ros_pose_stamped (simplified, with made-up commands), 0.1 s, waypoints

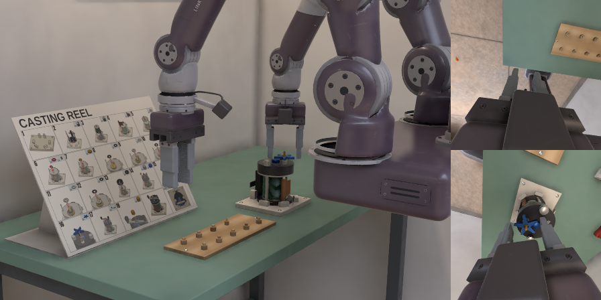R 439 -252 988, -1 0 -100, 87 50 -1, 58. L 362 251 1038, 0 0 -100, -1 -100 0, 32. Base. Camera -401 1183 1348, 57 -80 -21, -81 -58 1
right_pose: {position: {x: 0.4395, y: -0.2524, z: 0.9877}, orientation: {x: -0.501, y: -0.866, z: 0.003, w: 0.004}}
right_gripper: {position: 0.0581}
left_pose: {position: {x: 0.3623, y: 0.2512, z: 1.0376}, orientation: {x: -1.000, y: 0.003, z: 0.002, w: 0.002}}
left_gripper: {position: 0.0318}
base: {forward: 0.0000, left: 0.0000, turn_left: 0.000}

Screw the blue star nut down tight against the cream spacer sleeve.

right_pose: {position: {x: 0.4402, y: -0.2522, z: 0.9869}, orientation: {x: -0.508, y: -0.861, z: 0.002, w: 0.004}}
right_gripper: {position: 0.0501}
left_pose: {position: {x: 0.3622, y: 0.2509, z: 1.0377}, orientation: {x: -1.000, y: 0.004, z: -0.001, w: 0.002}}
base: {forward: -0.0005, left: 0.0006, turn_left: 0.000}
